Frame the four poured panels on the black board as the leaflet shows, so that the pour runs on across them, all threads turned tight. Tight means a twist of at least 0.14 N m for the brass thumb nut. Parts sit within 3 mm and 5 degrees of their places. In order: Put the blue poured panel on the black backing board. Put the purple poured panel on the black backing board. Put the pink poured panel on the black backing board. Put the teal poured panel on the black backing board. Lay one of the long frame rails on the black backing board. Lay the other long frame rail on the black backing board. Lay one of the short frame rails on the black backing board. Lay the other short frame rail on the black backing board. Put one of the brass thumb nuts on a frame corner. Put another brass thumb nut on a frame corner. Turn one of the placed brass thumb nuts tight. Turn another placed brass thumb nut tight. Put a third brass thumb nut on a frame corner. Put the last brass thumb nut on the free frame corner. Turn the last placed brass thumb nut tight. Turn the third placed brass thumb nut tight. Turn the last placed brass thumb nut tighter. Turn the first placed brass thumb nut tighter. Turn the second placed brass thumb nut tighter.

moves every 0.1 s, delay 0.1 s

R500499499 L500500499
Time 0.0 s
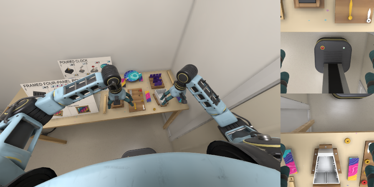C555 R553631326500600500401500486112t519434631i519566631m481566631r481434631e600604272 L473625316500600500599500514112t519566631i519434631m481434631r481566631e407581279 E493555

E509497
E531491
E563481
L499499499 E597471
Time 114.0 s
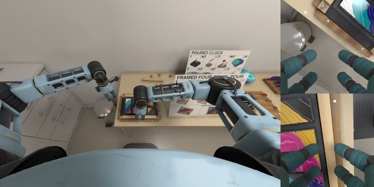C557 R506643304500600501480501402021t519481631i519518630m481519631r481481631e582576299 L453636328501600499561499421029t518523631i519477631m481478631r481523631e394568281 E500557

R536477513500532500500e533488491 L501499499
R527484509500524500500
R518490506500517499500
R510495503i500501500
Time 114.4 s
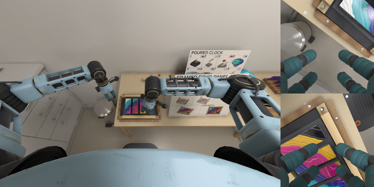C557 R517636308500600500449500414023t519480631i519519631m481520631r481480631e591572296 L453635328500600499561499421029t518523631i519477631m481478631r481523631e394568281 E500557

hold
R502499500500501500500
hold
hold
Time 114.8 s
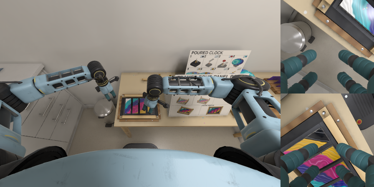C557 R518636309500600500447500415024t519480631i519520631m481520631r481480631e592572296 L453635328500600499561499421029t518523631i519477631m481478631r481523631e394568281 E500557

hold
B499496500
B497488500
B494479500
B491470500
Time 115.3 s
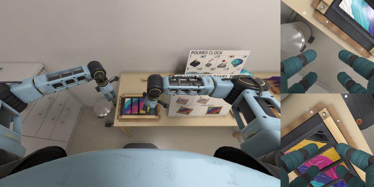C557 R518635308501600500447500415024t519480631i519520631m481520631r481480631e596572295 L453636328501600499561499421029t518523631i519477631m481478631r481523631e397568280 E500557

B489462501
B487455501
B486449501
B484443500
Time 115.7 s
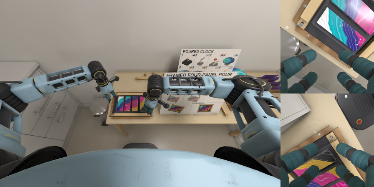C557 R518636308500600500447500415024t519480631i519520631m481520631r481480631e593572295 L453635328501600499561499421029t518523631i519477631m481478631r481523631e395568281 E500557

B483438501
B481435501
B481433501
B481432500
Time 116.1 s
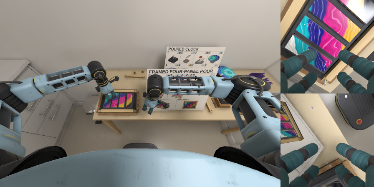C557 R518636308500600500447500415024t519480631i519520631m481520631r481480631e593572295 L453635328500600499561499421029t518523631i519477631m481478631r481523631e394568281 E500557

B481432500
B481433501
B481435501
B482438501
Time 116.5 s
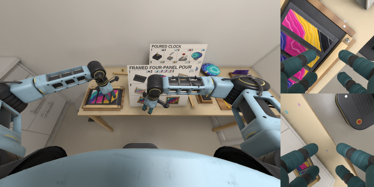C557 R517636309500600500447500415024t519480631i519520631m481520631r481480631e596572295 L453635328500600499561499421029t518523631i519477631m481478631r481523631e397568280 E500557

B484443501
B486449501
B488456500
B489463500
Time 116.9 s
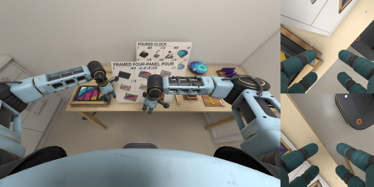C557 R517636309500600500447500415024t519480631i519520631m481520631r481480631e591572296 L452635329500600499561499421029t518523631i519477631m481478631r481523631e393568281 E500557

B492471500
B494479500
B497488500
hold
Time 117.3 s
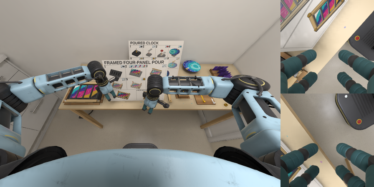C557 R517636309500600500447500415024t519480631i519520631m481520631r481480631e592572296 L452635329500600499561500421029t518523631i519477631m481478631r481523631e393568281 E500557

hold
hold
hold
hold
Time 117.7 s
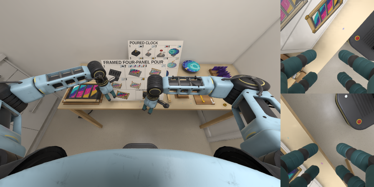C557 R518636309500600500447500415024t519480631i519520631m481520631r481480631e593572295 L453636328501600499561499421029t518523631i519477631m481478631r481523631e395568280 E500557

R510502503500505500500t500498500i500501500m500502500r500498500
R518505509500512500500
R532510517500522500500t500499500
R544514523500531500500
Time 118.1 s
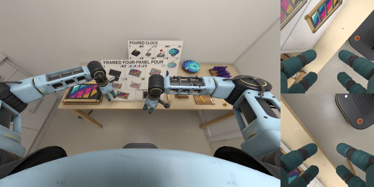C557 R521637311500600500440500420026t519478631i519521631m481522631r481479631e596572293 L453635328500600499561499421029t518523631i519477631m481478631r481523631e394568281 E500557

R554516528500537500500
R558517530500540500500
R558517530501539500500
R555516528501537500500
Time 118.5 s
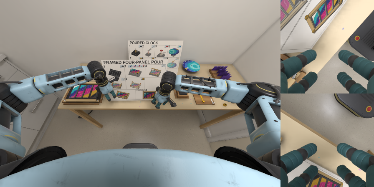C557 R541643322500600500409499458026t519478631i519521631m481522631r481478631e607573285 L453635328500600499561499421029t518523631i519477631m481478631r481523631e394568281 E500557

R547515524501532500500
R538512520500527500500
R528508514500520499500
R519505509501513499500
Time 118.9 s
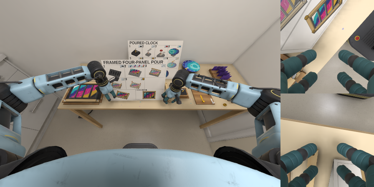C557 R556648330499600500400499492026t519478631i519521631m481522631r481478631e611573281 L453635328500600499561499421029t518523631i519477631m481478631r481523631e394568281 E500557

R510502504501507499500
hold
hold
hold
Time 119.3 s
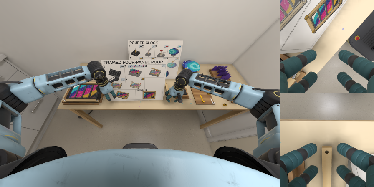C557 R558648331500600500400500498026t519478631i519521631m481522631r481478631e612573280 L453635328500600499561499421029t518523631i519477631m481478631r481523631e394568281 E500557

R500510500
R500520500e494506504
R500527499e493508504
R500527499e493508504
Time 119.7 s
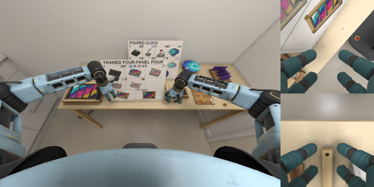C557 R558654332500600500400500498026t519478631i519521631m481522631r481478631e610575281 L453635328500600499561499421029t518523631i519477631m481478631r481523631e394568281 E500557

R500522499
R500516499
R500508499
R500503499
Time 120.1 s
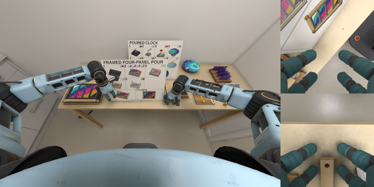C557 R558660332500600500400500498026t519478631i519521631m481522631r481478631e609577281 L453635328500600499561499421029t518523631i519477631m481478631r481523631e394568281 E500557

hold
hold
Rt500505500i500496500m500494500r500506500
hold
Rt500505500i500496500m500494500r500506500
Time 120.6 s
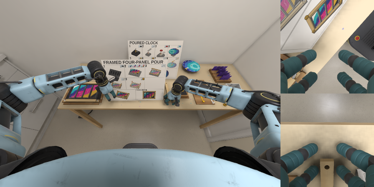C557 R558661332500600500400500498019t519483631i519518631m481517631r481482631e609577281 L453635328500600499561499421029t518523631i519477631m481478631r481523631e394568281 E500557

Rt500505500i500496500m500495500r500505500
Ri500496500m500499499r500501499
R500500498t500502499i500497499m500494498r500506498
R502500493t500503498i500493497m500489496r500511496
